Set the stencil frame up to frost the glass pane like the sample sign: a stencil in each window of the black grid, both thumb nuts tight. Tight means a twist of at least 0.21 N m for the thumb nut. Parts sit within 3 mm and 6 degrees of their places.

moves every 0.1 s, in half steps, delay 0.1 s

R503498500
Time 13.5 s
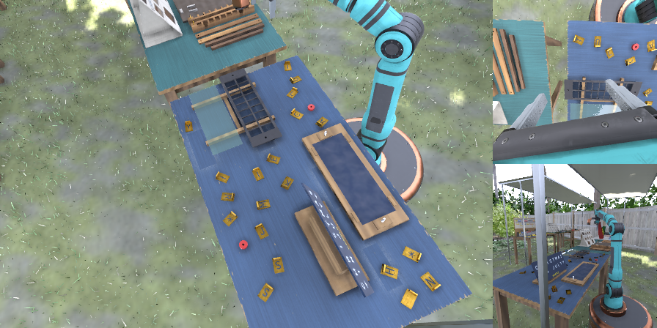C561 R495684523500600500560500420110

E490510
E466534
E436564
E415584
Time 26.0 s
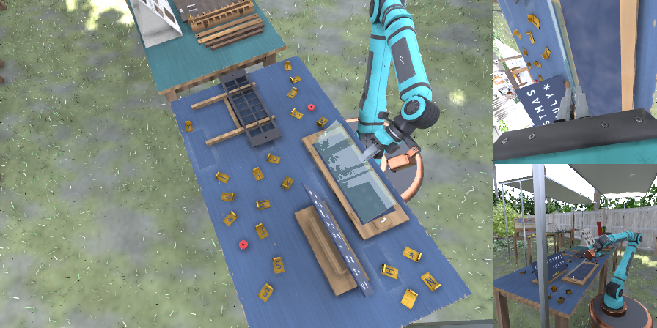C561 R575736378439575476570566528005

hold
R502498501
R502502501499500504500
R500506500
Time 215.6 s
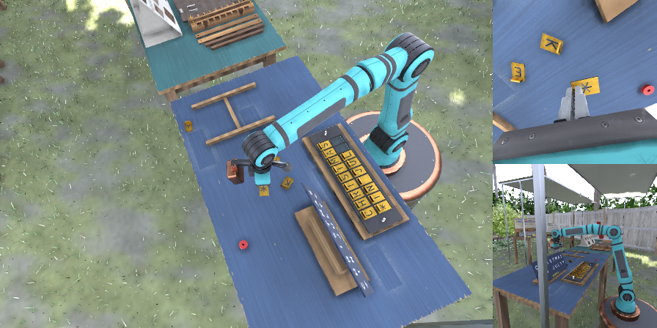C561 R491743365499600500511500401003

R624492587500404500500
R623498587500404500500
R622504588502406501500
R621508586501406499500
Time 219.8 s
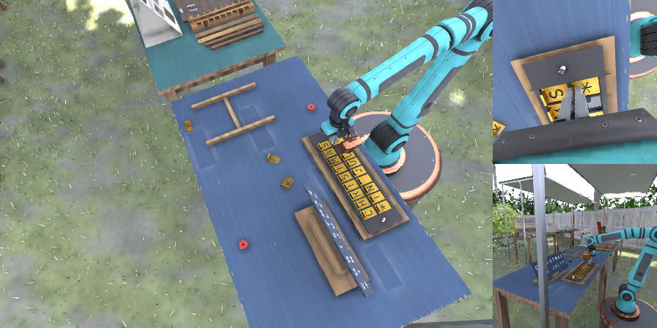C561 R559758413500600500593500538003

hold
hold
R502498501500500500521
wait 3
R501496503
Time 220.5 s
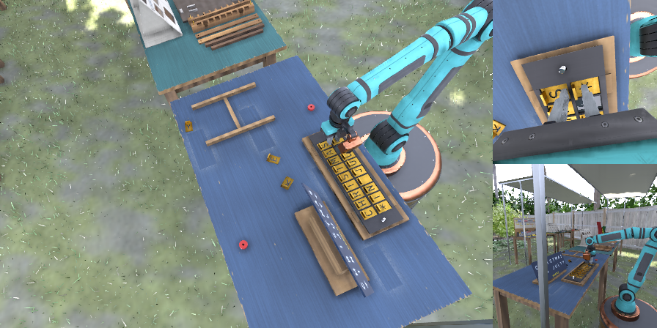C561 R559758413500600501593499538024

R501488503
R502476501
R502456501
R502440501
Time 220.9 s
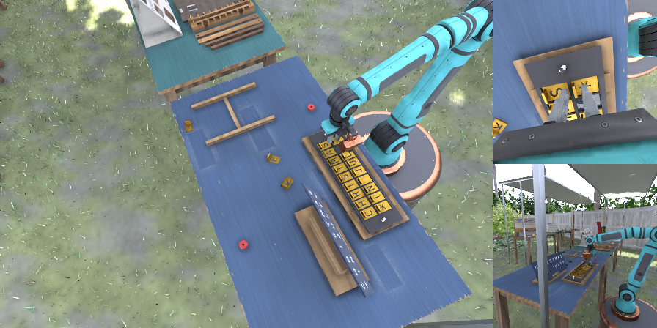C561 R559756413500600500593499538024

R501440503
R502454501
R502476501
R502488501
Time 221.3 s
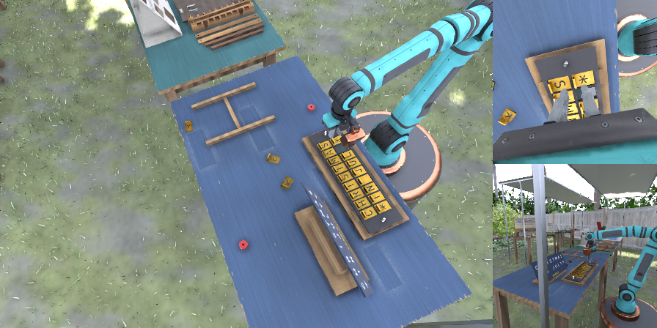C561 R559746413500600500593500538024

hold
hold
hold
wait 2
B498492500
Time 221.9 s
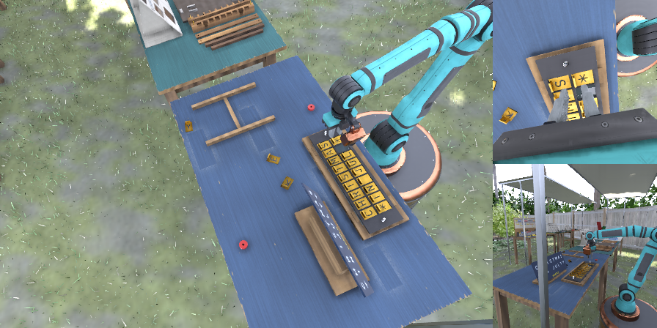C561 R559746413500600501593499538024

B494478500
B490463499
B488457499
B489461500
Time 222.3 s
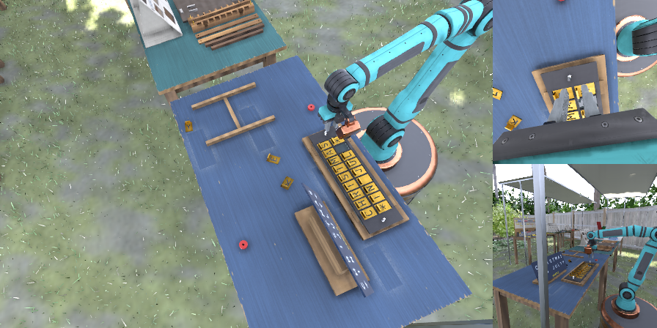C561 R555746423500600501593499537024

B493474500
hold
hold
hold
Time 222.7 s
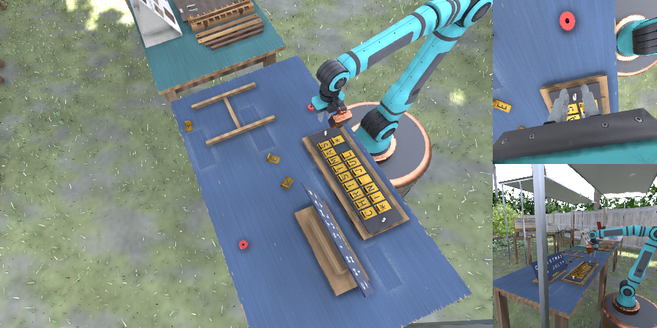C561 R551746432501600500593499537024

hold
hold
hold
R486496503500506500500
R463496507500514500500
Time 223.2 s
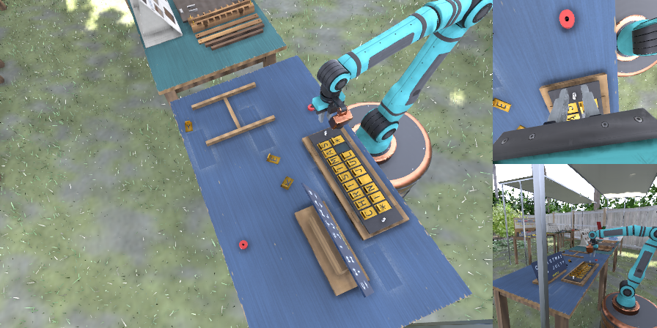C561 R551746432500600500593499537024

R425494511500526500500
R394492517500536500500
R370490520500544500500
R359490521500548500500
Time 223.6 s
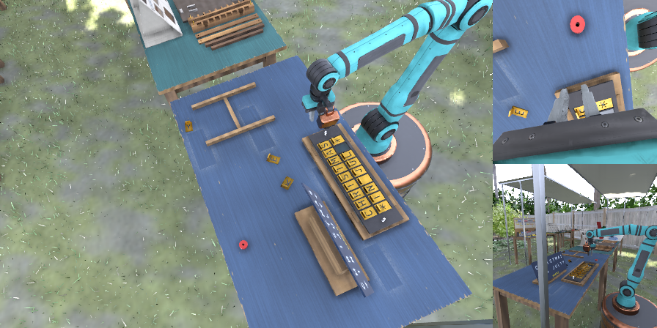C561 R540745433501600500597499524024

R354488522500550502500
R353488523502552502500
R354488523502552502500
R355490521502550502500
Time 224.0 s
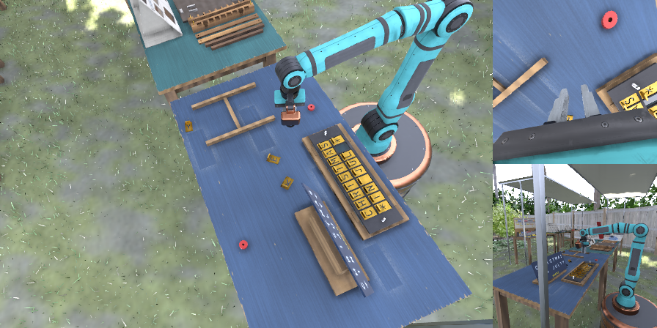C561 R513743437501600500600499493024

R354492521500550502500
R355494521500550502500
R353496521501550502500
R354500520501550502500
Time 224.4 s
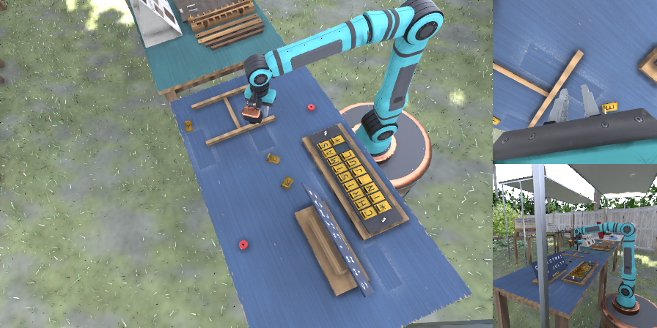C561 R486742441501600500592499461024

R355506521501550502500
R355510520501552502500
R356512521501550502500
R354512520501550501500
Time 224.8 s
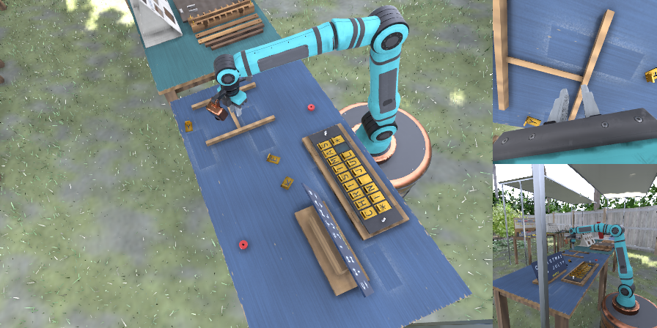C561 R459743445501600499575499434024

R356512520500550503500
R355512519500550503500
R355512519501550503500
R359516520502550501500
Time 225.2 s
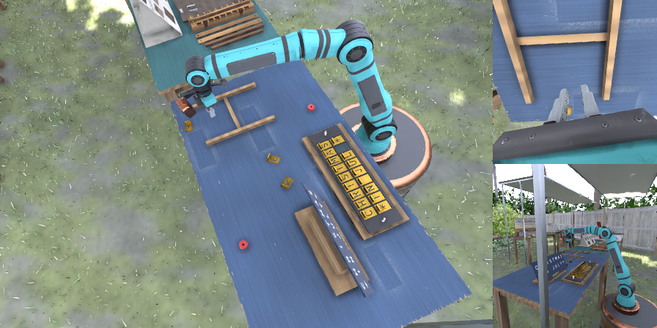C561 R432746449501600499550499413024

R375532516502544501500
R400546511502536501500
R439552507501522502500
R472544504
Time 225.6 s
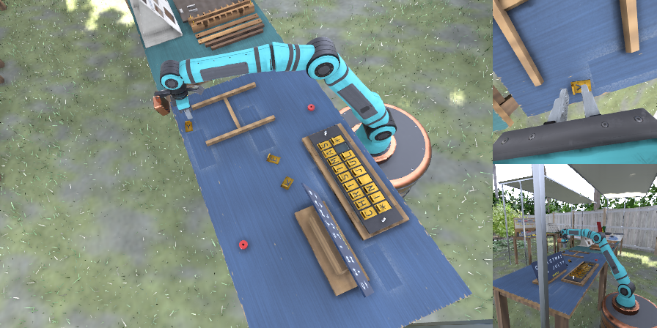C561 R408752452501600500523499403024

R496526501
hold
hold
hold
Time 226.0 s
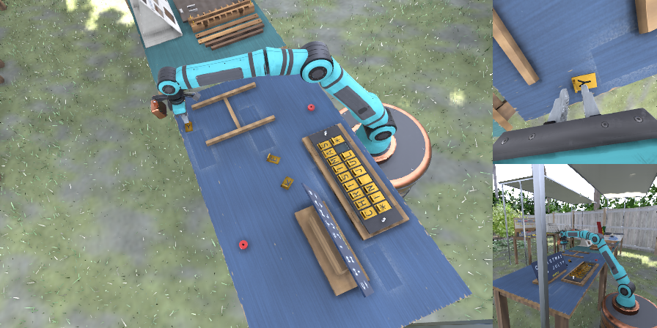C561 R404758453500600500519500402024

hold
hold
hold
R504494499
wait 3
R502508500500502500500
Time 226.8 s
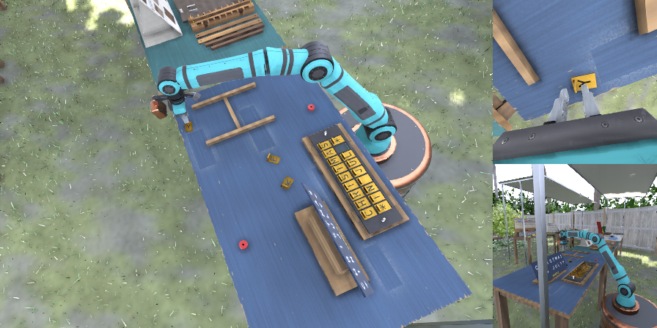C561 R404758453500600500519500402024

R502520500
R502528500
R502528500
hold
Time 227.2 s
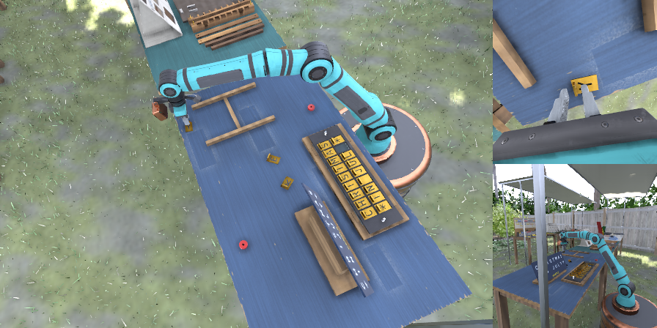C561 R404762453500600500518500402024

R502506500
hold
hold
R504496499500500500476
hold
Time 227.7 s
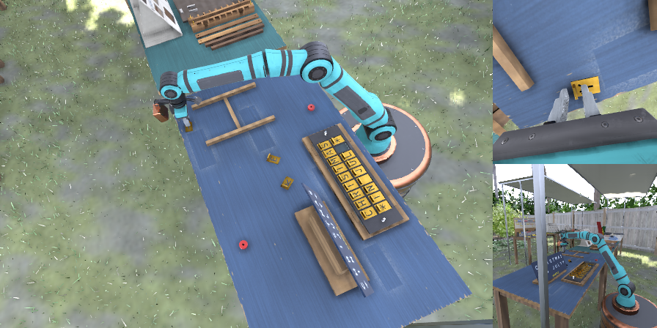C561 R404764453500600500518500402024

hold
hold
R502488500
R502472500
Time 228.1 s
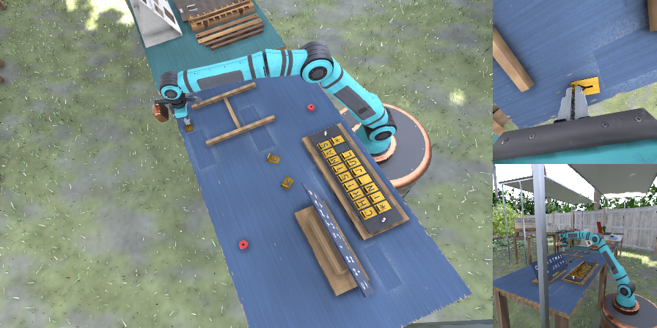C561 R404764453500600500518500402003

R511442498500498500500
R526410493500492500500
R559404481500482500500
R598424469500470500500
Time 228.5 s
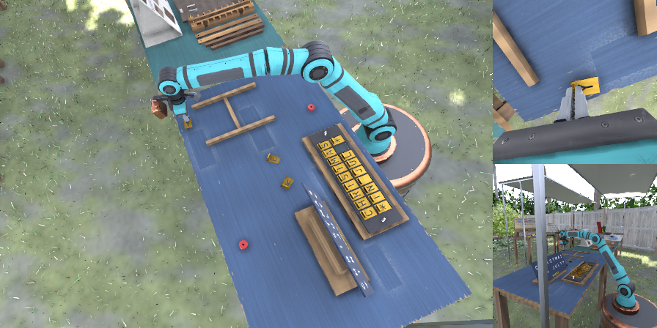C561 R405756452500600500520500402003

R631454461500460500500
R644474457500456500500
R646482456500456500500
R646486455498454499500
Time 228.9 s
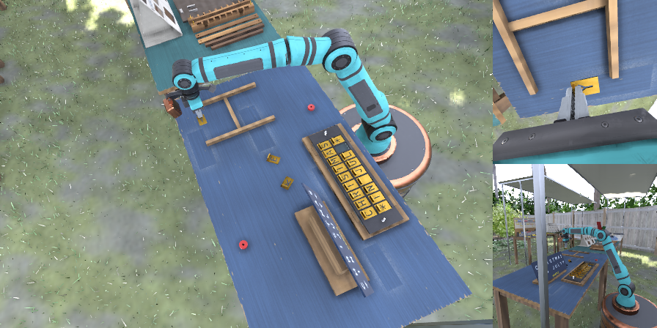C561 R426745446500600500542500409003

R645486456498454499500
R645484456498454499500
R645484455500454500500
R646486456500454500500
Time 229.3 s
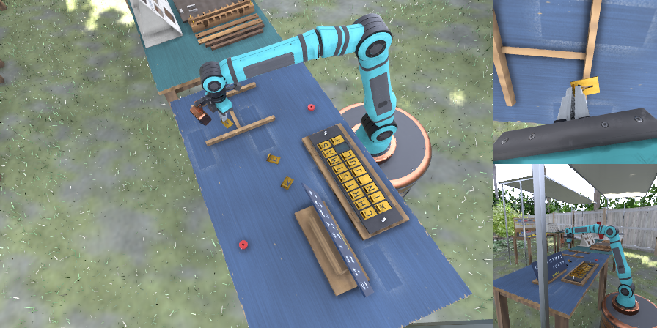C561 R452744438500600500566500425003

R646488455500456500500
R646492456499456498500
R646494456499454498500
R644498455499454498500
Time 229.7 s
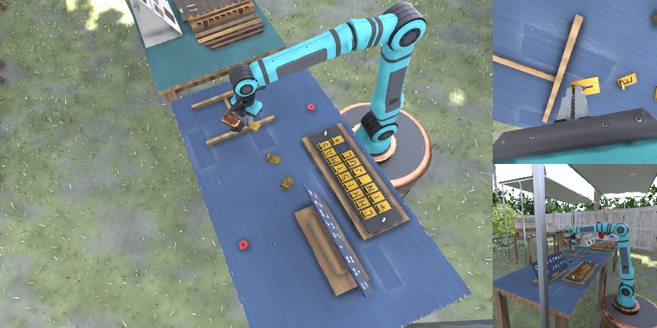C561 R479742430499600500585501447003

R645502454499454498500
R646506455499454498500
R646508456499454498500
R646508456499454498500
